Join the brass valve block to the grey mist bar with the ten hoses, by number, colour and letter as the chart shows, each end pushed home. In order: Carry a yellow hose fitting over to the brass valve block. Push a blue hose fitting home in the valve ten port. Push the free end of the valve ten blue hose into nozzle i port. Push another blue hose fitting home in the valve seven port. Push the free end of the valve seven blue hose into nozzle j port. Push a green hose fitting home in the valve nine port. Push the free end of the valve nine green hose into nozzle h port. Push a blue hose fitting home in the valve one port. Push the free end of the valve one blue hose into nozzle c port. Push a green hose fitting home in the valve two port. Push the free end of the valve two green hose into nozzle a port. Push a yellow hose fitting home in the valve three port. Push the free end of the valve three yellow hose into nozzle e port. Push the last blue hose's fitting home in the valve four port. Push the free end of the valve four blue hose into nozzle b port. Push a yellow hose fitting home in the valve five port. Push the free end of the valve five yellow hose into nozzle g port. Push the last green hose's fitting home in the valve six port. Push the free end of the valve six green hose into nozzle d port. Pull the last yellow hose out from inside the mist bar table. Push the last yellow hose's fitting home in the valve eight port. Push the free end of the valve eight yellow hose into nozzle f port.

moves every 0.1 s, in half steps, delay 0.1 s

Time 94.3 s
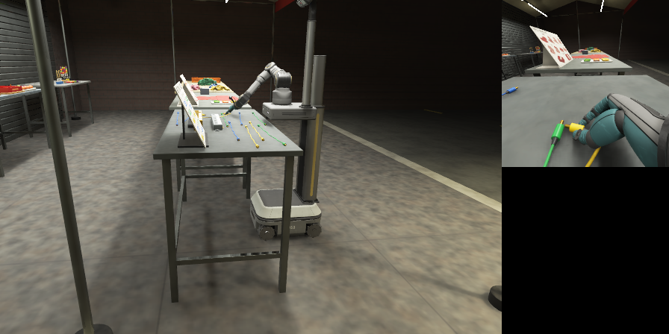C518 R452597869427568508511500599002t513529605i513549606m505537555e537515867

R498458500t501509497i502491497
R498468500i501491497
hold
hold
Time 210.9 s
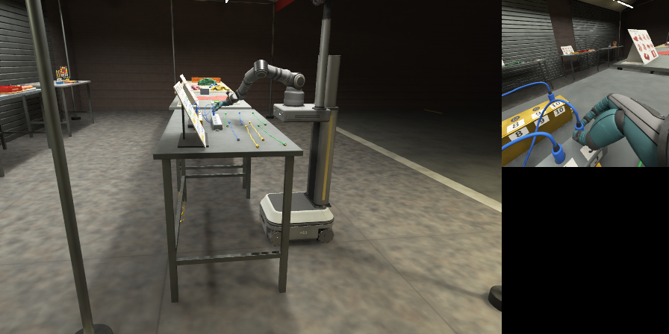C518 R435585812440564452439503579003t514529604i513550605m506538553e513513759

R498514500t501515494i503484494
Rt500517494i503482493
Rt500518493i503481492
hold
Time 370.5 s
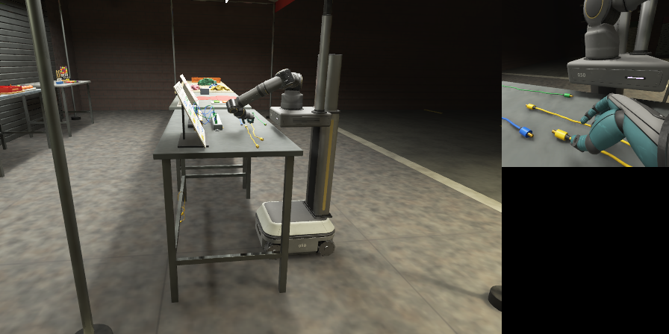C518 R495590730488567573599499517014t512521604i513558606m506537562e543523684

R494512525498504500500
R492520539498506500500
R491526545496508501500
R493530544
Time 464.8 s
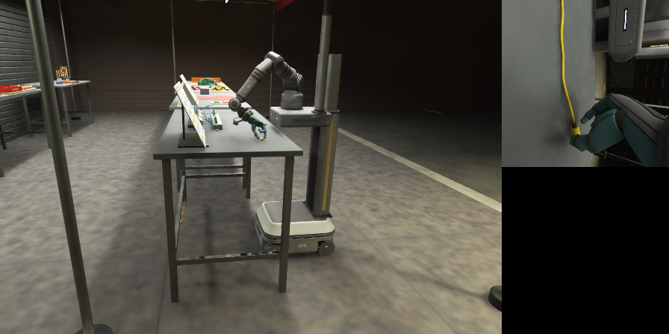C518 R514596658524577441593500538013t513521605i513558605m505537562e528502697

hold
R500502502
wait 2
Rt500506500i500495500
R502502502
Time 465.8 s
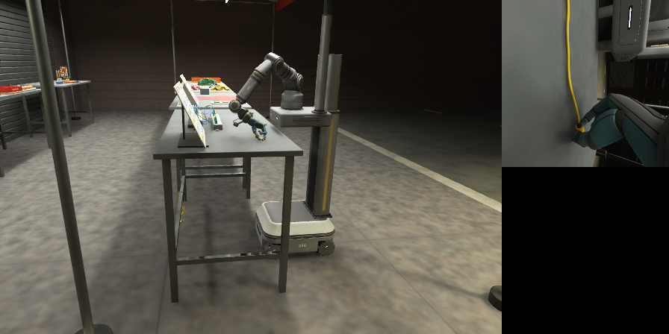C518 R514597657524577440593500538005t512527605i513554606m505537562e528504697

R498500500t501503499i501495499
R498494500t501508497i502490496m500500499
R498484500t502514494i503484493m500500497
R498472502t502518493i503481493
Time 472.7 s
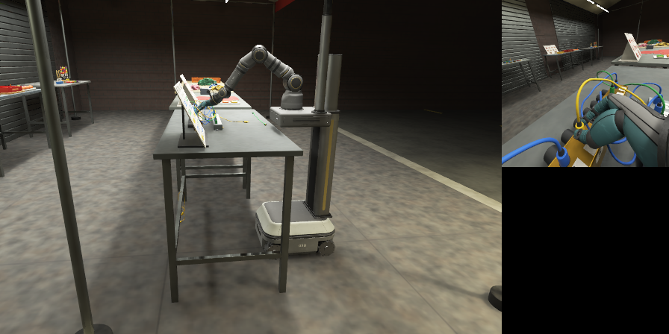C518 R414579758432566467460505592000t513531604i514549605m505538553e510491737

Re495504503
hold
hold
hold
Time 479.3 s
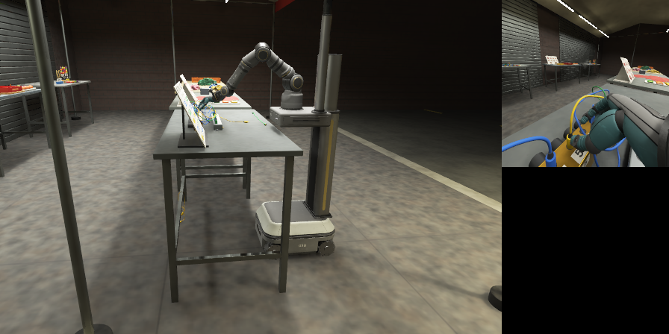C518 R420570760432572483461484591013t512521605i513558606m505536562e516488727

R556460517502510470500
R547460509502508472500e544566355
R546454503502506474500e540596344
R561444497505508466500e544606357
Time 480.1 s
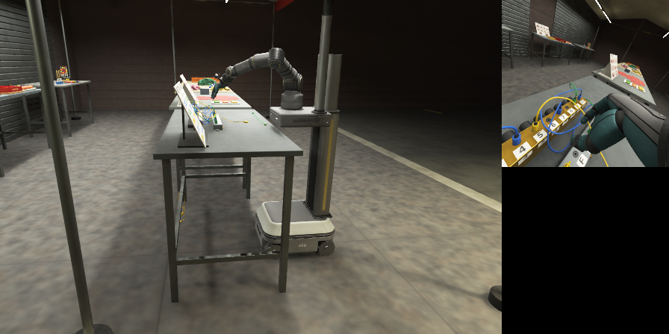C518 R441556763461592492465494594013t512521605i513558606m505536562e532499697

R634492520511522429500e510542473
R631496528511522429500
R624500539509520427500
R606512560509520427500
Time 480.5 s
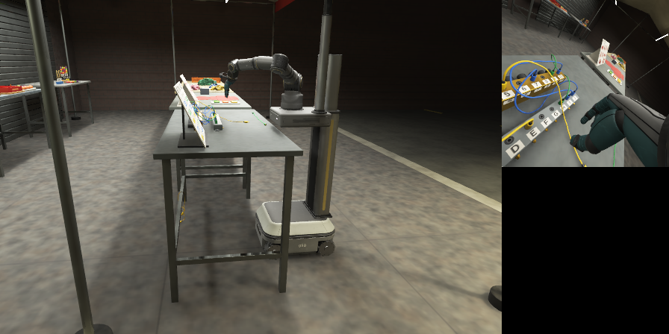C518 R463554766495600501474498597013t512521605i513558606m505536562e535505692

R585530578509520427500
R565566579511520427500
R550600568511520429500
R541630551510518435500e415592540
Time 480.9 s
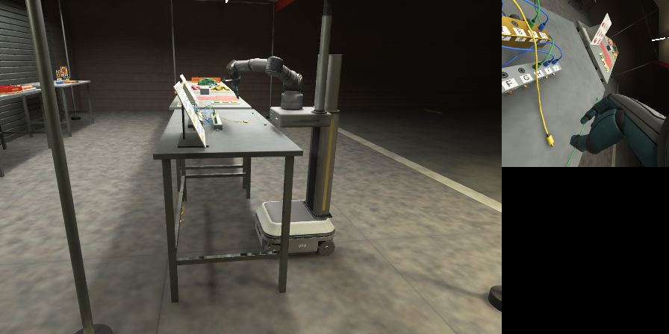C518 R479558776533594504484501599013t512521605i513558606m505536562e527509695

R537644538506516444500e430602536
R533632525504512460500
R528608516
R521574511
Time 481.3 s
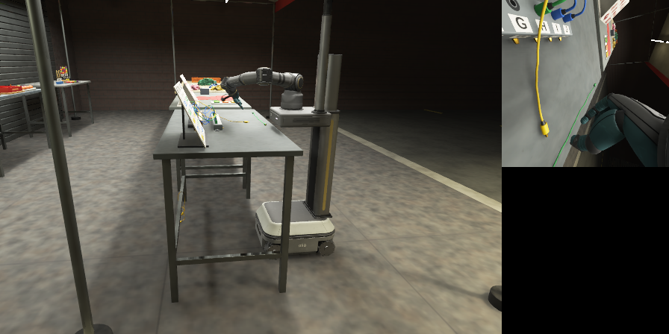C518 R485577782561579505493499600013t512521605i513558606m505536562e515523700

R513548506
R508526503500500500500
hold
hold
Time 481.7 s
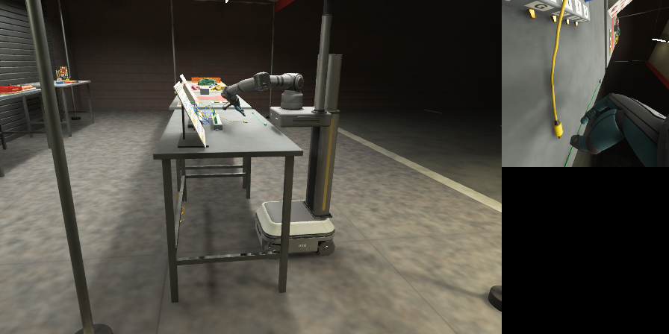C518 R488586784564576504495499600013t512521605i513558606m505536562e514528702

hold
hold
R500510502500504500500
R500520502500506500500
R502534502498512500500
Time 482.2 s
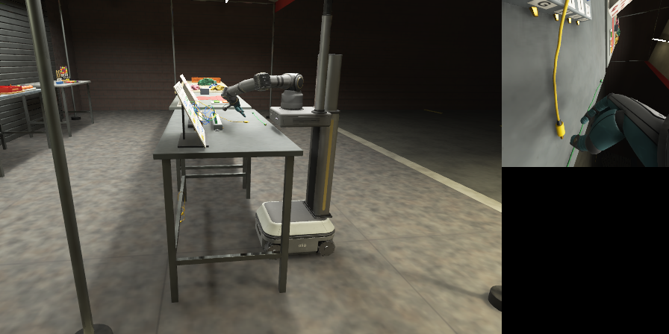C518 R488588784564577504496499600013t512521605i513558606m505536562e514528701

R502542502498514500500
R504542501498512500500
R506536501
R506528501
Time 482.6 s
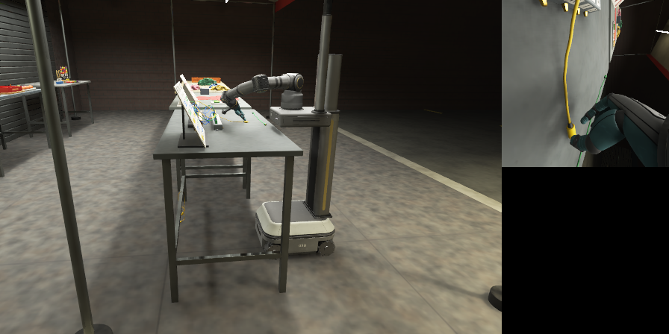C518 R489593784565576499501500600013t512521605i513558606m505536562e512531704

R504520501
R502512500
hold
hold
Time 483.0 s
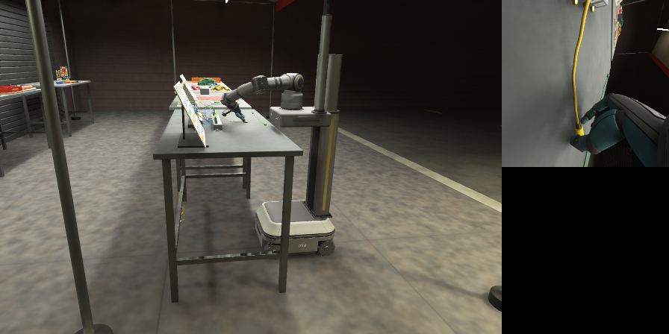C518 R489597784564576498503500600013t512521605i513558606m505536562e511533705

hold
R502502502t500503500i500496500
Rt500505500i500494500
Rt500505500i500493500
Rt500505500i501492500
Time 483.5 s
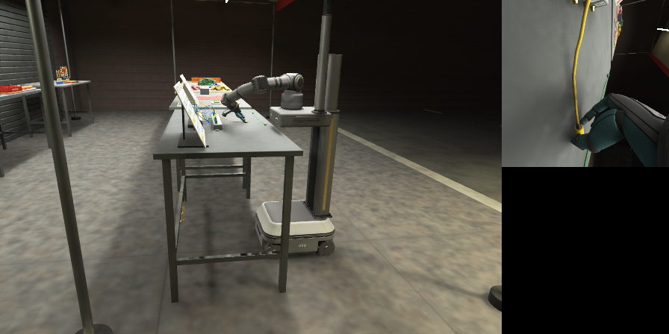C518 R489597784564576498503500600009t512524605i512555606m505536562e511533705

R500502500t500505500i501491499
Rt500505500i501490499
R500500498t500501500i501492499
R500496498t501507497i502489496m500500499
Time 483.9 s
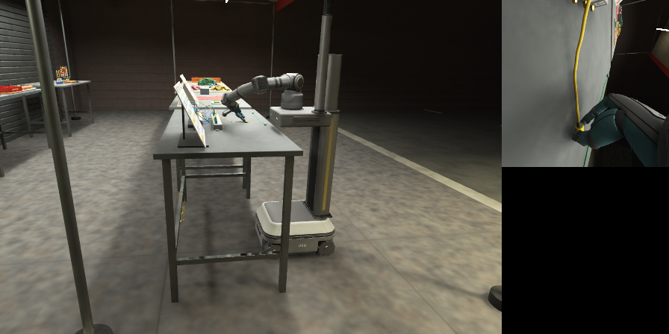C518 R490597784564576499503500600003t512528605i513551607m505536562e511533705

R500484498t502513495i503484493m501500497
R500472500t502519493i503482492
R500462502t502514496i502489496m500500497
R500458502t501509497i501493498m500500497
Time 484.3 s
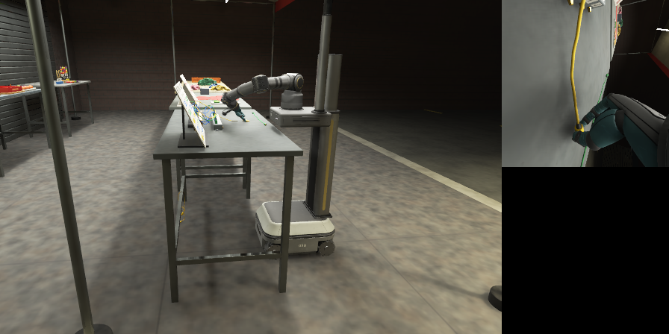C518 R490595783564576498502500600002t512527605i513548606m506536560e512532704

R500468502500502500500
Rm500500497
hold
hold
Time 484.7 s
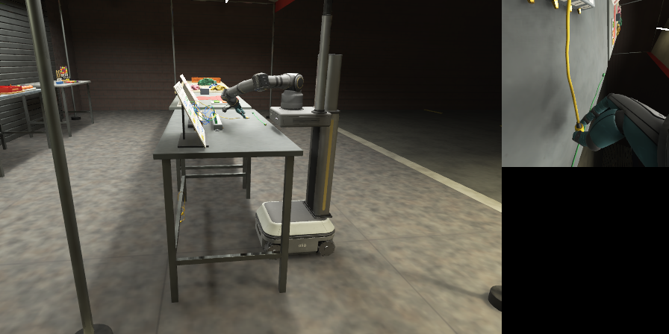C518 R490590784564577498503500600003t512528604i513549606m505536556e512529704

Rm500500498
hold
R498498500t502510498i502490497m500501498
R494490499t502510497
R490474499500500502500m500501499
R482438487500500510500i501489496e514472486
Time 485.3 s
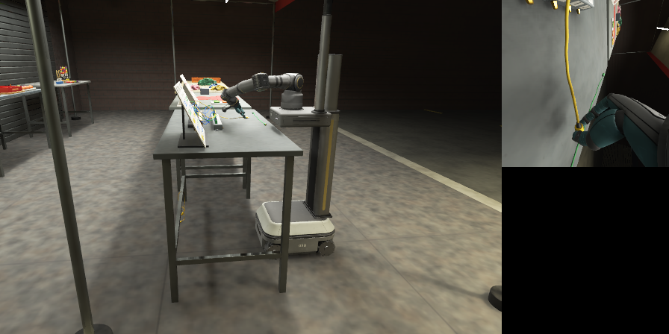C518 R489590783564577498503500600003t513528604i514549606m505537554e512529704

R478402474501500520500t501510497e528454474
R471386463503500537500m500500499
R467392463504502551500t501512496i502489496
R455410473505502563500t501514495i502487495
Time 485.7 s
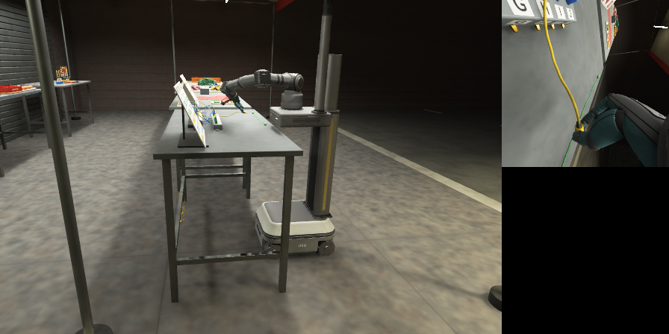C518 R486578781557582499503500600003t513528604i513549606m505538553e515523701

R443428487504502567500t502516494i503485494
R429442500504502569500t502510497i502490497
R422452507504502569500
R417460512506502570500
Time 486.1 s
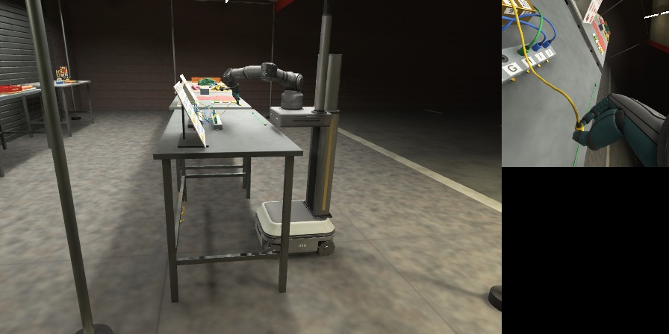C518 R477566777527596500504499600003t513528604i514549606m505538553e522515696

R417464516505502572500t501512496i501487495
R416470518505502572500t502514495i502485494
R414474518505500572500t502516494i503483493e507496497
R412484517505500572500t502518494i503482493e503504496
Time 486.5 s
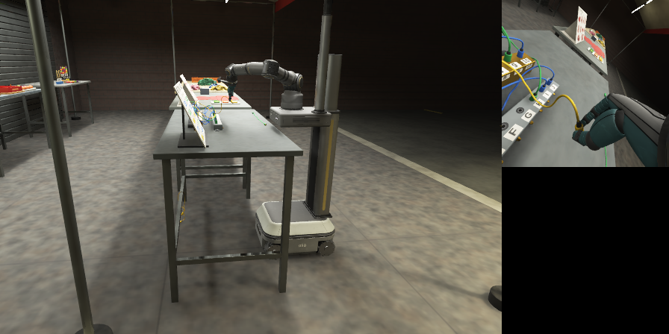C518 R464561779490599502506499600003t513528604i513549606m505538553e524511696

R413498515505500572500t502520492i503480491
R417520514505502572500i503479491
R426542511504502569500t503520492
R444562508503502561500
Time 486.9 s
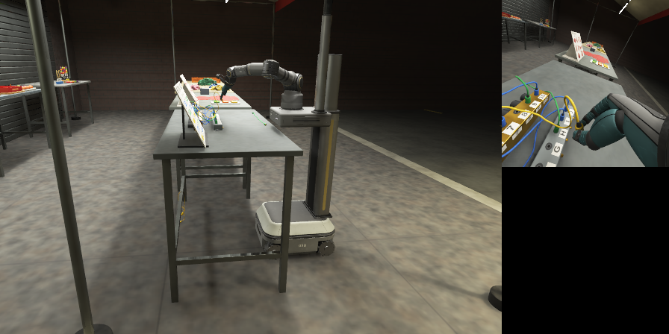C518 R449559781454589504506499600002t513529604i513549606m505538552e524512696

R461576504504502551500e486502510
R477582503504502543500e486550496
R488582502503504531500e490590484
R493578503503502521500t502519493i504480492e495606481
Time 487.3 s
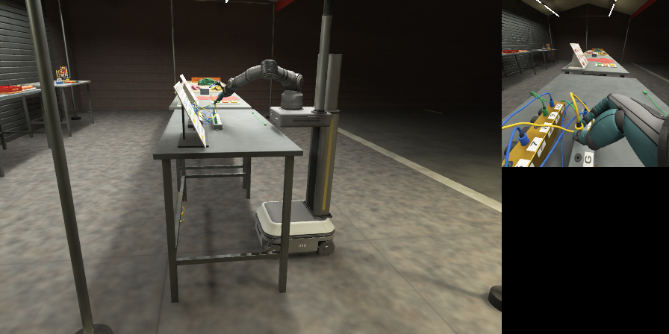C518 R440569782430571505507500600002t513529604i513549606m505538552e522513697

R496564501t501513496i502486495e498590488
R498548502t501509497i502490496e499562494
R500528502e498534500
R500514502t501510497i502490497e498516502
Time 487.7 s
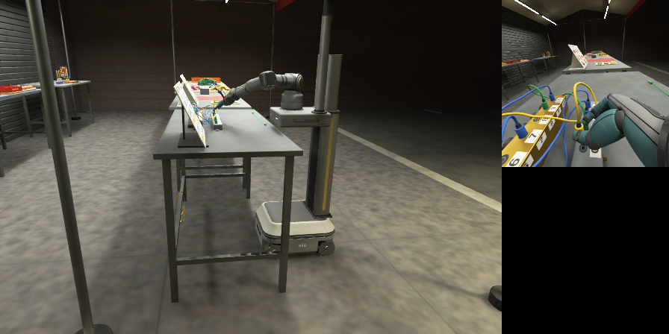C518 R439579782424565507508499600003t513528604i513549606m505538552e521527695

Re500508500
hold
hold
hold
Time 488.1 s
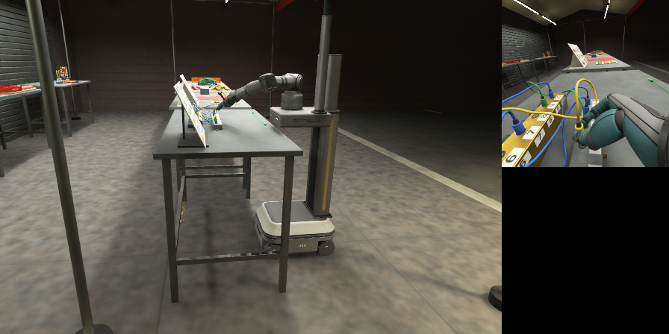C518 R439581782424565507508499600003t513528604i514549606m505538552e521529695

hold
R500504500501500496500
R502508500501500494500
R502510500503500492500
R502510502
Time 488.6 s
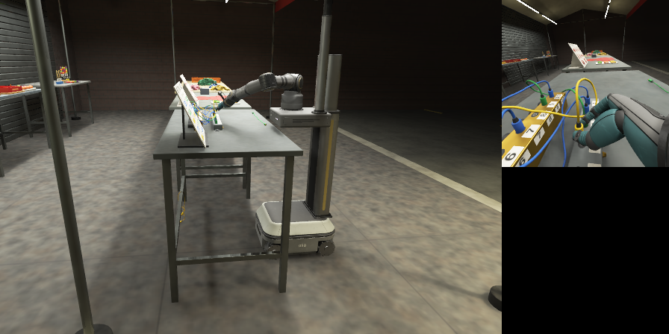C518 R439582782425566507508499600003t513528604i514549606m505538552e521528695

R502512502503500494500
R500512502
R500512502500500498500
R500512502
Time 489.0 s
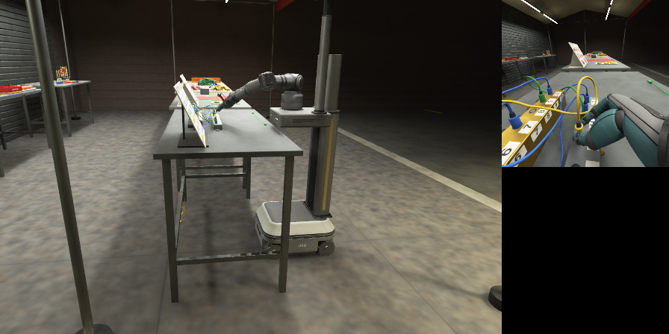C518 R440584782427568508508497600003t513528604i514549606m505538552e521528695

hold
hold
Rt501511497i501488496
Rt501513496i501486495
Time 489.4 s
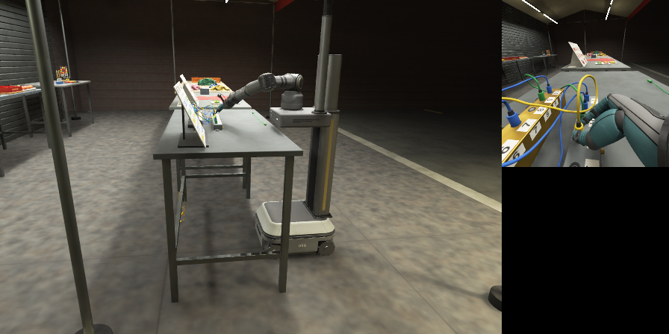C518 R440585782427568508508497600003t513528604i514549606m505538552e520529695

Rt501515495i502484494
Rt502517494i503482493
Rt502520492i504480491
R500506500i504479491
R498510500t502520492
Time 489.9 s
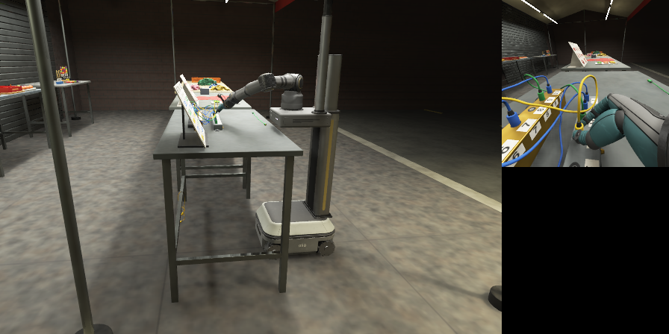C518 R440585782427568508508497600002t514529604i513549606m505538552e520529695

R498512498
R498514498
hold
hold
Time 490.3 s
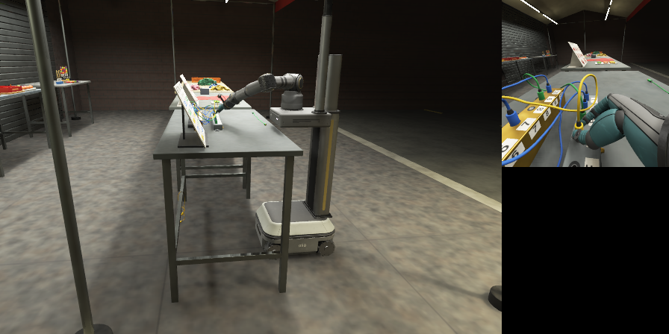C518 R440586782427568508508497600002t514529604i513549606m505538552e521530695

R498508500
hold
hold
hold
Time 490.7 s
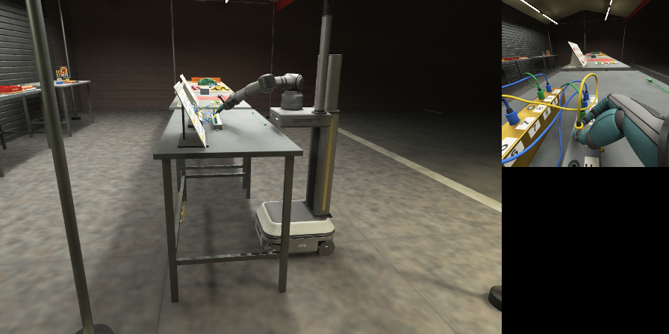C518 R440586782427567508508497600002t514529604i514549606m505538552e521530695

R498504500t500510497i502489496
R500500500t499500500i500499500
R500498500500500498500t500499500i500501500
R500496500502500498500t500498500i499501500
R498492500509500495500t500498500i500501500
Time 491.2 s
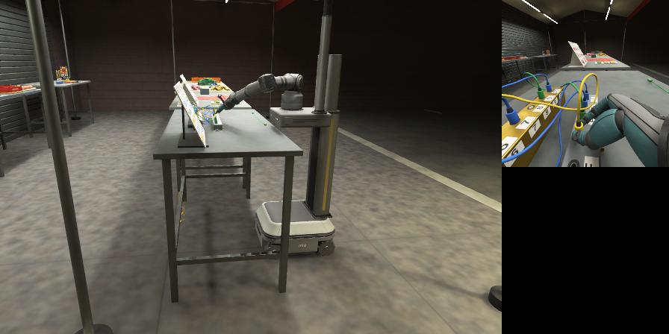C518 R440586782427568508508497600005t514527604i514551606m505538552e521530695

R498486500513500492500t500498500i500502500
R496484497518502491500t499496500i499505499m500499504
R495480495520500491500t499497500i499504499
R493484495515500494500t499499500i500502499m500499507
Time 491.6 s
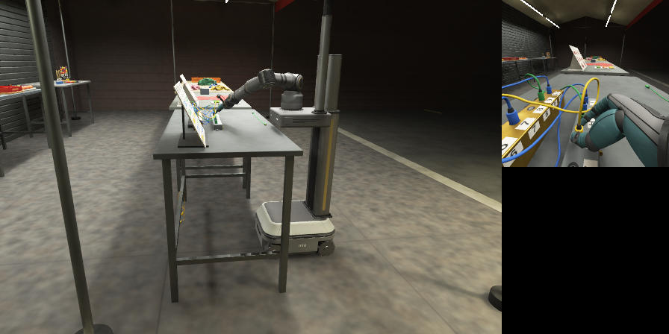C518 R440584782430570513508490599009t514524605i513554606m506537554e520524696

R494488497
Rm500501503
Rm500500502
Rm500500502
